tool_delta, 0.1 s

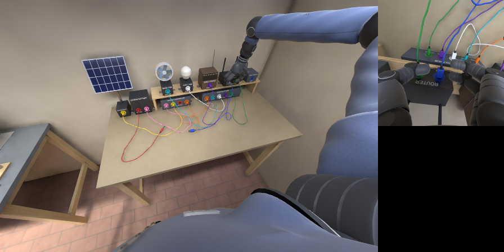R 324 509 861, -6 98 19, -93 1 -37, 41, tips 0 -34 159, 15 28 160, -15 29 160. Base. Head -15 49. Camera 1546, 0 76 65, 100 0 0

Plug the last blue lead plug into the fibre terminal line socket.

R543513484497500492495t500505499i500500500m500500500 B500500500
